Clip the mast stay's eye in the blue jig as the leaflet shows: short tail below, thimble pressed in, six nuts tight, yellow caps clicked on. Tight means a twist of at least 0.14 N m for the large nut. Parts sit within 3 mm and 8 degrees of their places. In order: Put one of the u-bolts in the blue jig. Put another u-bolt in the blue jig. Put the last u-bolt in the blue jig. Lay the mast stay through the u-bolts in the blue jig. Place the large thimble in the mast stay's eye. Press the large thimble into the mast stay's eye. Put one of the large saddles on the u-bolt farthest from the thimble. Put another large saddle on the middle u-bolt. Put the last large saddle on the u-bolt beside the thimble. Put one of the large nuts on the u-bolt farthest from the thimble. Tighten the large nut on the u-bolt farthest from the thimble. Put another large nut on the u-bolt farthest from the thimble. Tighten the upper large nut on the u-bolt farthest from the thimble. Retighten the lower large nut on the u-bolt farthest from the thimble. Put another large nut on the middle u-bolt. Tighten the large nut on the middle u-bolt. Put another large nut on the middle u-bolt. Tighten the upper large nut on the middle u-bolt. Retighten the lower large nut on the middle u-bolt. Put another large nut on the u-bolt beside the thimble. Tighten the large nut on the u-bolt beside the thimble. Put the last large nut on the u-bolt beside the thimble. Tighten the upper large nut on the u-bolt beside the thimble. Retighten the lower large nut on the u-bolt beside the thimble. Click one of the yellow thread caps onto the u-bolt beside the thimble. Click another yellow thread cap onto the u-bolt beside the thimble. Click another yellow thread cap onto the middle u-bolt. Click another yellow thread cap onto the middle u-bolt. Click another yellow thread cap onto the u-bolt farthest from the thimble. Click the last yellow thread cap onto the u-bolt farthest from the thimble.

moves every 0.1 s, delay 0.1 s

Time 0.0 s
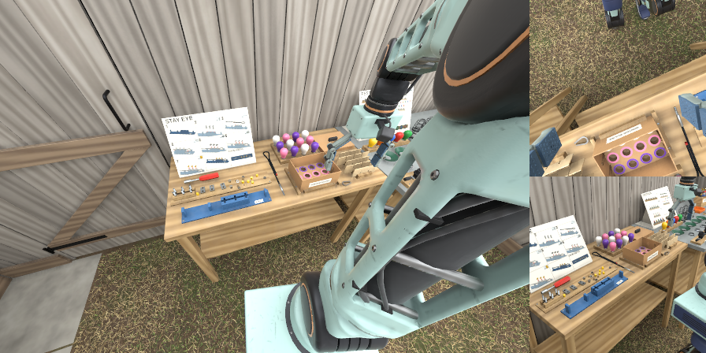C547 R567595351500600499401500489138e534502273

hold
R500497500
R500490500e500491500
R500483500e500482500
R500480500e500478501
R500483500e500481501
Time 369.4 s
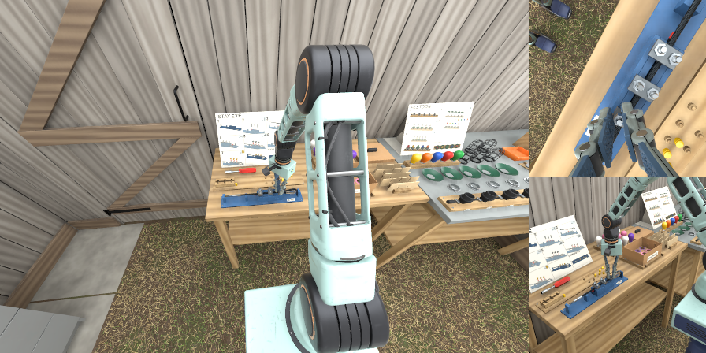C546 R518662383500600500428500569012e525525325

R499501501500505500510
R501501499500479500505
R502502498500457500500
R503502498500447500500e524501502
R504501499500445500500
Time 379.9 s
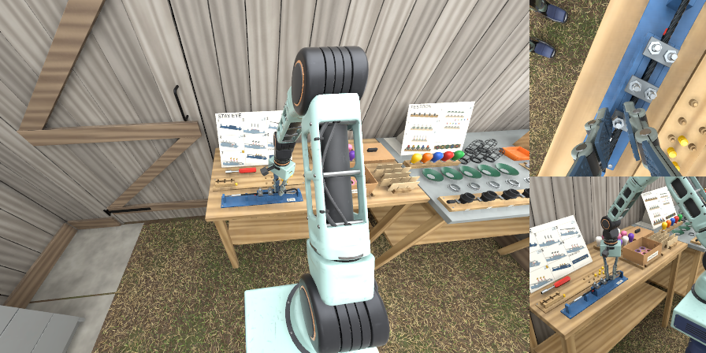C547 R519663382500600500417500555017e526526326

R504499499500447500500e525501502
R504500499500447500500e525502502
R504500500500446499500e523503502
R503500501500447499500e521504502
R503500502500447500500
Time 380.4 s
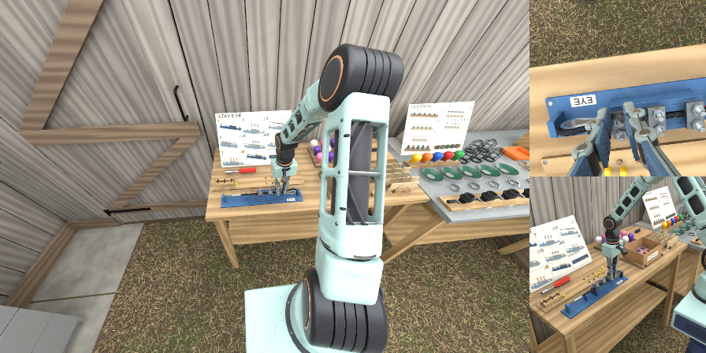C547 R520663382500600500409501459017e539527326

R504500502500447500500
R503500503500450500500
R501500502500468499500
R500500500500493500492
R498500498500521500500
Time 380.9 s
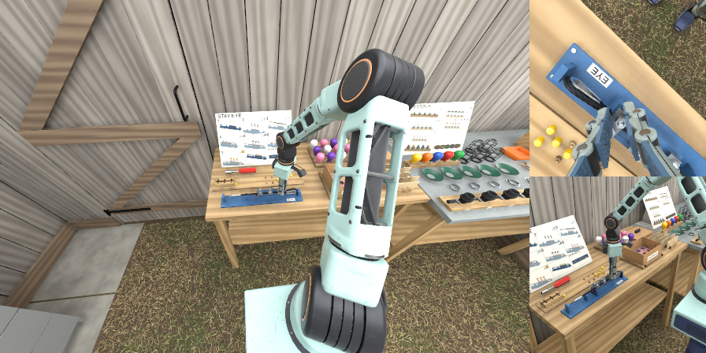C547 R521663383500600500454500411015e546529327

R498500497500543500500
R497500498500552501500
R497500498500554501500
R496500499500553501496
R496500500499553500500
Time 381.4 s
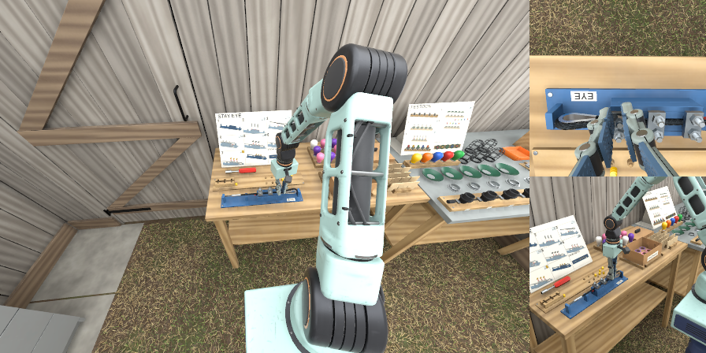C547 R520663382500600500401500483012e535526326

R496500501500553500504
R496500501500553501500
R496500502500554501500
R497500503500549501500
R498500502501531500500
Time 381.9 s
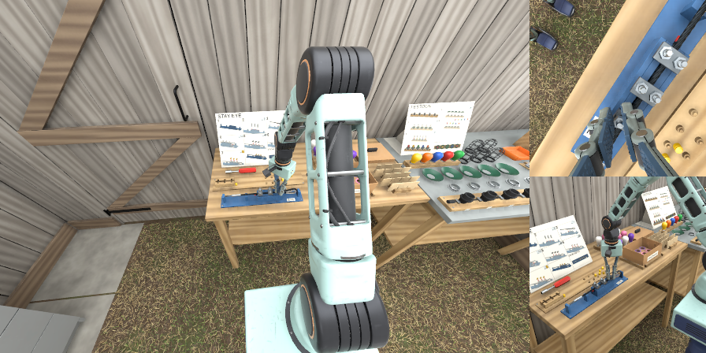C547 R518663382500600499426500567012e526526326

R499500501501510500500
hold
hold
R501500499500477500510
R502500498500455500505e521499501
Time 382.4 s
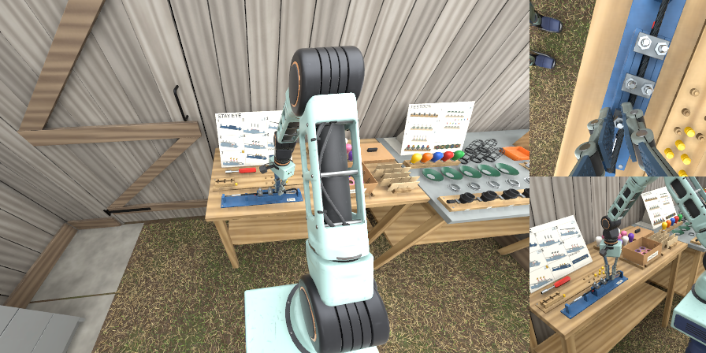C547 R518663382500600500429500570015e524526326

R504500498500448500500
R504500499501446500500
R504500499500446500500
R504500500500445499500
R504500501500446499500
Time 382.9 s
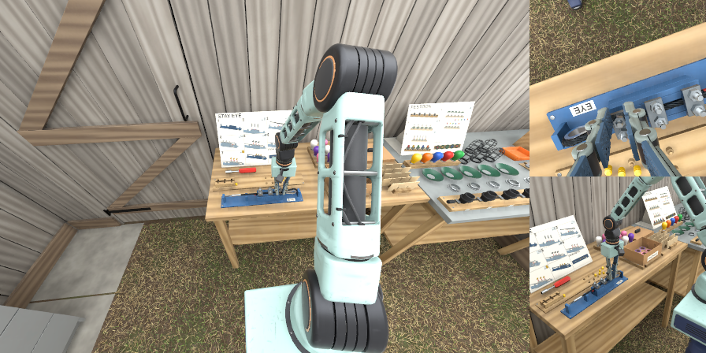C547 R520663382500600500403500476017e536526326

R503500501500448500500
R503500502500447500500
R503500503500451500500
R502500502500469500500
R501500500500493500491
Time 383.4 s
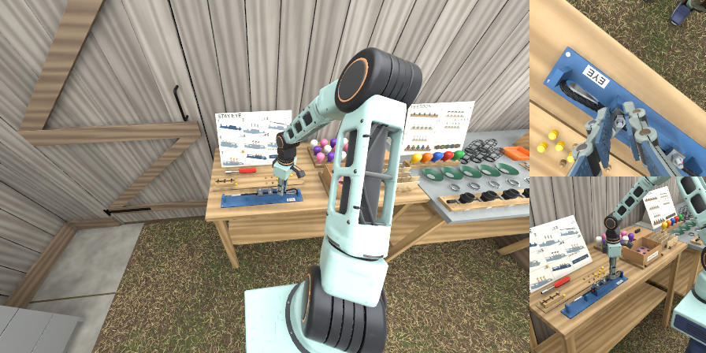C547 R522663383500600500452500412017e545528327

R498500499500521500500
R497500498500543500500
R497500498500552500500
R497500498500554500500e482496498
R496500499500553501500
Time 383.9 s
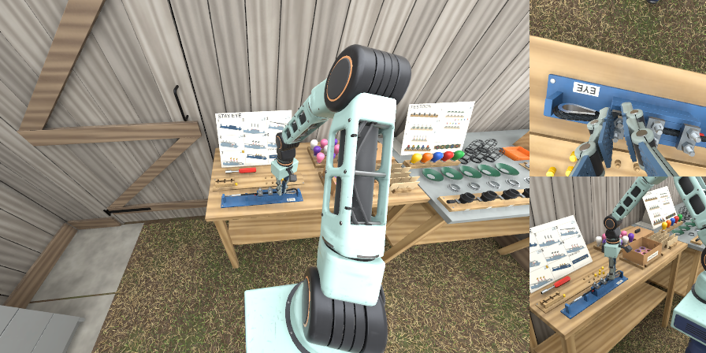C547 R520663382500600500407500464012e538527326

R496500500500553501500
R496500501500553501500
R496500501500553500500
R496500502500554501500
R497500503500549501500
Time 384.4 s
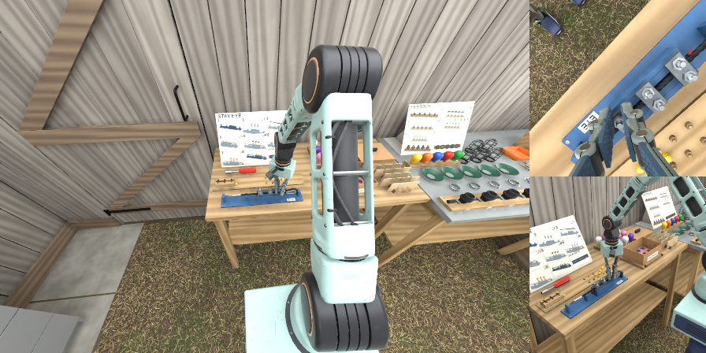C547 R519663382500600500420500560012e527526326

R498500502500530500500
R499500501501507500510
R501500499501479500505
R503500498500457500500
R504500498500447500500
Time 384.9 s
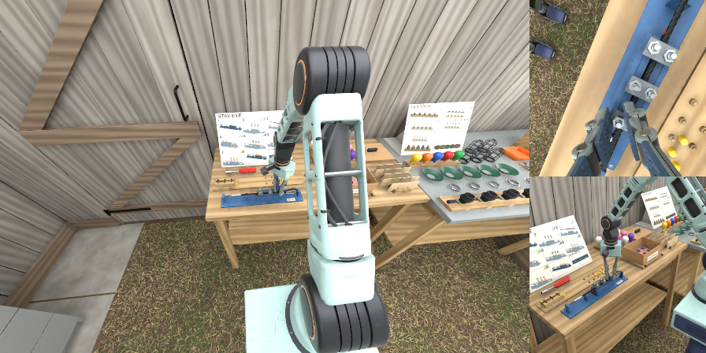C547 R518663382500600500423500564018e525526326

R504500498500446500500
R504500499500447500500
R504500500500447499500
R504500501500446499500
R503500502500448500500e524505503
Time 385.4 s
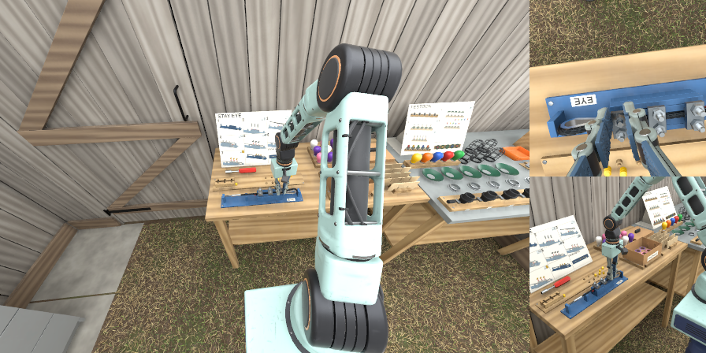C547 R520663382500600500405500467018e536526326

R503500503500447500500
R503500503500450500500
R501500501500469500500
R500500500500493500491
R499500499500521500500
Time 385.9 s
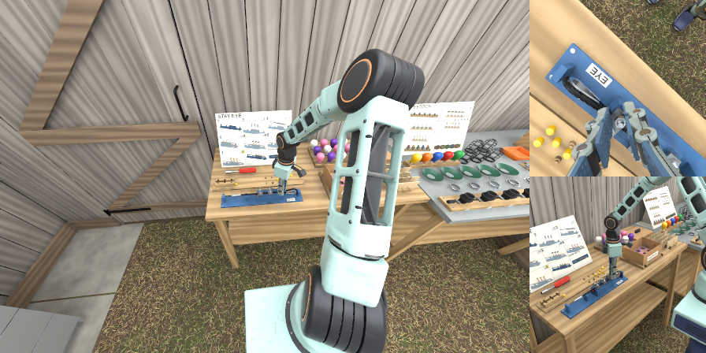C547 R522663383500600500455500411018e546529327

R498500498500543500500
R497500498500552500500
R496500498500553501500
R496500499500554501500
R496500500500554500500
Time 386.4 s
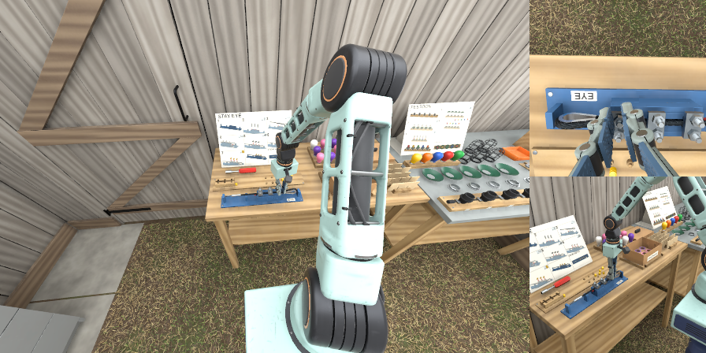C547 R520663382500600500404500473012e538527326

R496500501500553500500
R496500501500553501500
R496500502500553501500e484500499
R497500503500549500500e485500499
R498500502501531500500
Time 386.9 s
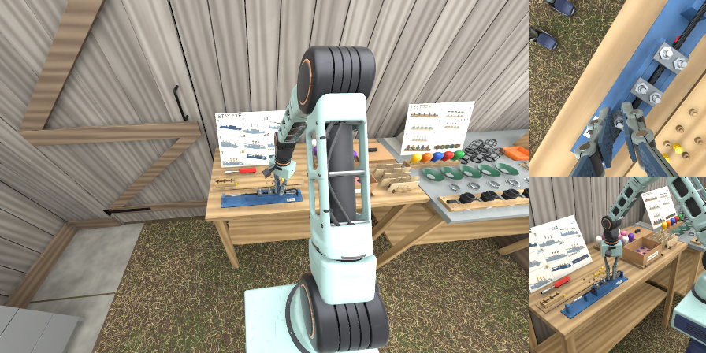C547 R518663382500600499431501573012e525526326

R499500501501511500500
hold
hold
R501500499500477500510
R502500498500455500505
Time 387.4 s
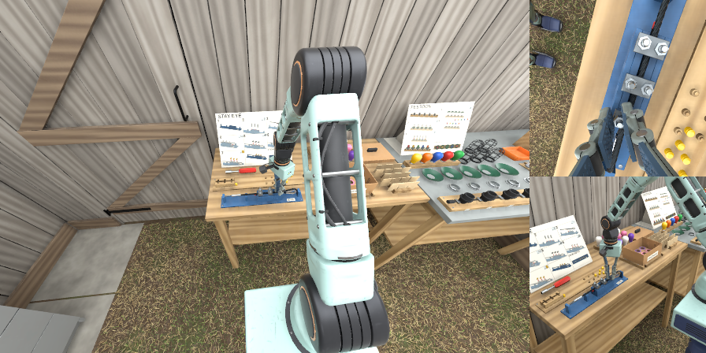C547 R518663383501600500436501577012e524526326

R504500498500446500500
R504500499500446500500
R504500500500446500500
R504500500500446500500
R504500500500447500500
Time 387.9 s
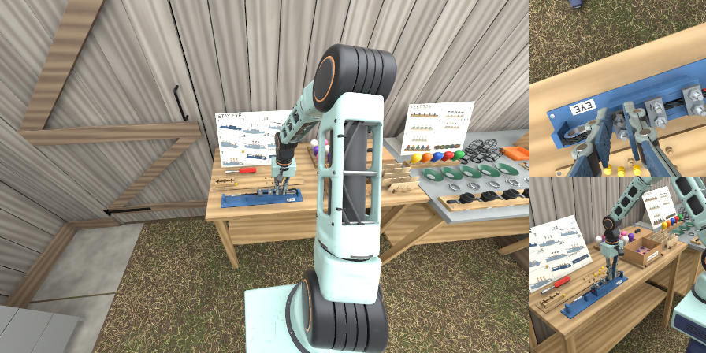C547 R520663382500600500403500477018e536526326

R504500501500448499500
R503500502500448499500
R502500503500451500500
R502500502500469500500
R501501500500493500491
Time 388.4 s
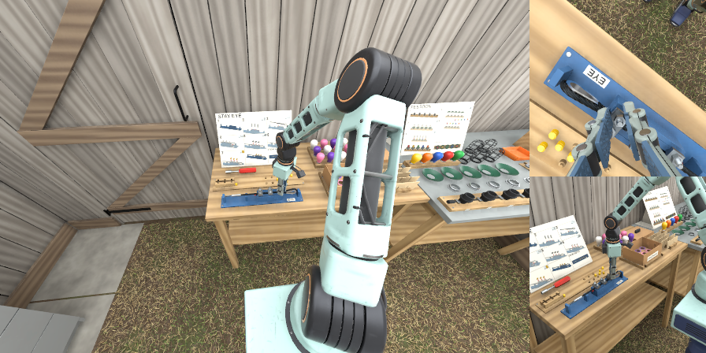C547 R522663383500600500454500411018e545529327

R498500499500521500500
R497500498500543501500e487496498
R497500498500553501500
R497500498500553500500
R496500499500554500496
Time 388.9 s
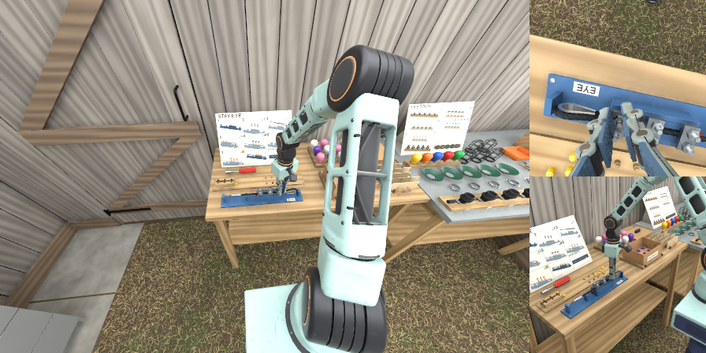C547 R520663382500600500407500464013e538527326

R496500499500553500504
R496500500500552501500
R496500501500553501500
R496500502500554501500
R496500503500550501500
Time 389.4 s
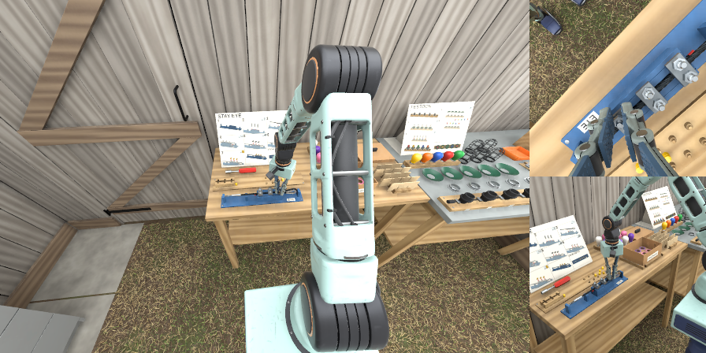C547 R519663382500600500414500551012e528526326

R498500502500530500500
R499500501500507500510
R501500499501479500505
R502500498501457500500
R504500498500449500500e524500501
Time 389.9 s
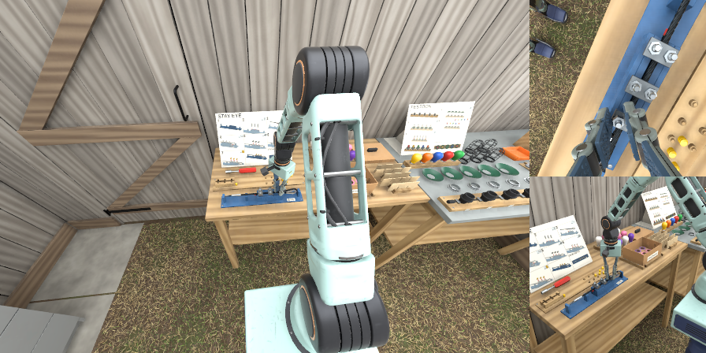C547 R518663382500600500423500563018e524526326

R504500499500446500500e526501502
R505500500500447500500e523501502
R504500500500447499500e521502502
R504500501500446499500
R504500501500446499500
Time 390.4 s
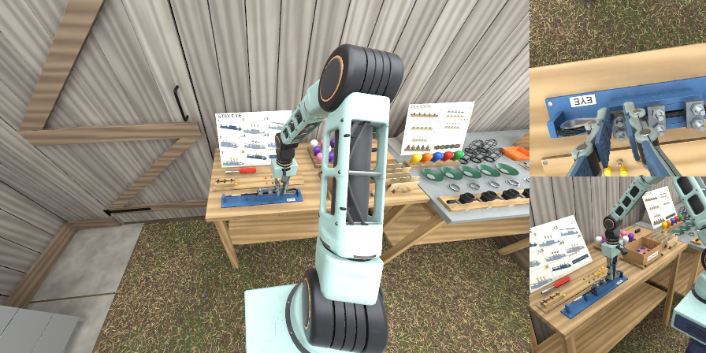C547 R521663382500600500409500458018e539527327

R503500502500448500500
R502500503500451500500
R502500502500469500500
R500500500500493500491
R498500499500521500500
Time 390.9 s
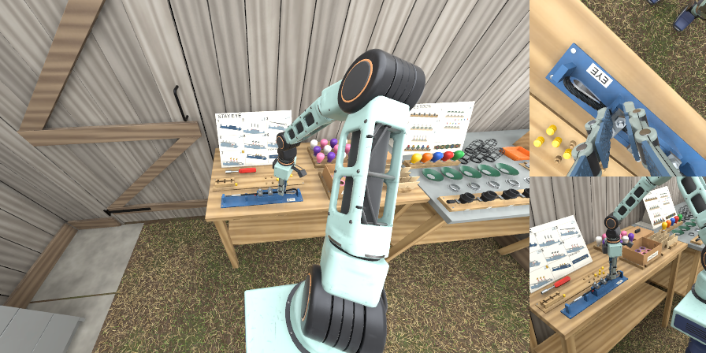C547 R522663383500600500454500411016e546529327

R497500497500543500500
R497500498500552500500
R497500498500554501500
R496500499500554501496
R496500500500553501500
